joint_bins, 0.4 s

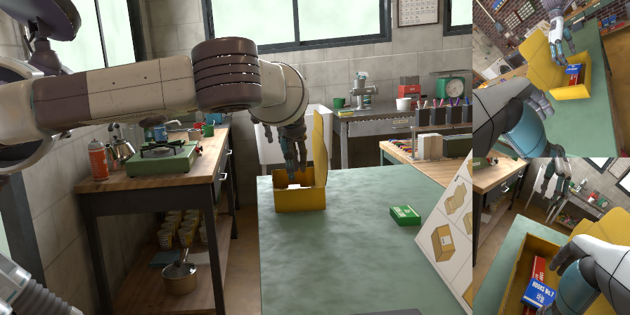R joints 125 27 -106 92 90 -39 7, 785 80 930, 1 1 -100, 52 85 1, 73, tips 21 11 153, 30 105 155, 6 105 155. L joints 96 53 -54 67 108 -80 -63, 832 421 968, 3 -9 -100, -33 94 -9, 60, tips 22 -18 153, 30 -98 155, 6 -98 154. Torso joints 415. Base. Camera 388 -1119 1280, 17 96 -23, 98 -20 -9

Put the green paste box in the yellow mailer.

133 169 120 179 48 135 225 174 128 128 128 128 128 128 128 128 128 127 128 128 127 128 128 127 128 128 128 128 128 128 128 128 128 128 130 128 128 128
